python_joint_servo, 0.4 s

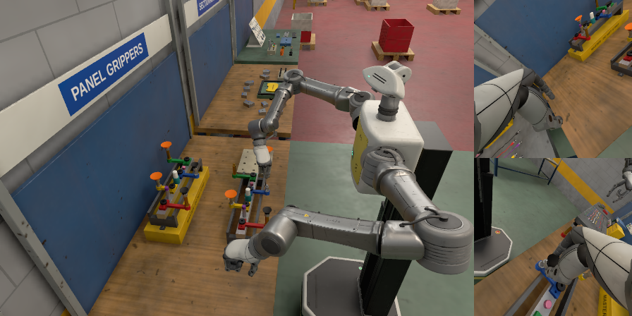R joints 79 58 -85 119 111 -45 -44, 502 -81 179, -1 0 -100, -32 95 0, 4, tips 16 36 133, 17 62 135, 7 49 68, -11 47 60. L joints 95 117 -104 121 94 -41 11, 502 552 333, 0 0 -100, -98 20 0, 26, tips 14 -21 134, 16 -80 136, 7 -47 80, -11 -44 71. Torso joints 845. Base. Camera 372 1093 1134, 18 -79 -58, -98 -19 -5
right.servo_j([1.374, 1.006, -1.488, 2.086, 1.930, -0.789, -0.769])
right.gripper.move(0.004)
right.move_thumb(0.016, 0.036, 0.133)
right.move_index(0.017, 0.062, 0.135)
right.move_middle(0.007, 0.049, 0.068)
right.move_ring(-0.011, 0.047, 0.060)
left.servo_j([1.661, 2.044, -1.808, 2.111, 1.649, -0.709, 0.187])
left.gripper.move(0.026)
left.move_thumb(0.014, -0.021, 0.134)
left.move_index(0.016, -0.080, 0.136)
left.move_middle(0.007, -0.047, 0.080)
left.move_ring(-0.011, -0.044, 0.071)
torso.move(0.845)
base.move(0.000, 0.000, 0.000)

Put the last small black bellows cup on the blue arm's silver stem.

right.servo_j([1.366, 0.939, -1.512, 2.087, 1.847, -0.741, -0.688])
right.gripper.move(0.000)
right.move_thumb(0.018, 0.053, 0.127)
right.move_index(0.020, 0.045, 0.127)
left.servo_j([1.662, 2.045, -1.807, 2.114, 1.648, -0.709, 0.189])
